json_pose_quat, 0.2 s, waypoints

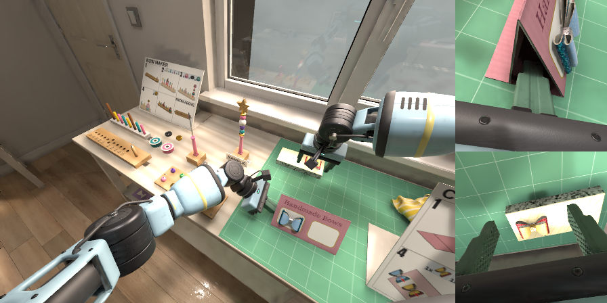R 559 -339 882, 25 -16 -96, 57 82 1, 78. L 452 -204 778, -41 -73 -55, -87 49 -1, 0. Base. Camera 194 -8 1316, 72 -8 -69, -11 -99 0
{"right": {"position": [0.559, -0.339, 0.882], "rotation": [0.143, 0.296, 0.943, -0.041], "gripper": 0.078}, "left": {"position": [0.452, -0.204, 0.778], "rotation": [0.407, 0.443, -0.762, 0.241], "gripper": 0.000}, "base": [0.000, 0.000, 0.000]}

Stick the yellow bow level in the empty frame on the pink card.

{"right": {"position": [0.594, -0.371, 0.867], "rotation": [0.081, 0.299, 0.951, -0.017]}, "left": {"position": [0.452, -0.201, 0.764], "rotation": [0.397, 0.449, -0.766, 0.230]}}
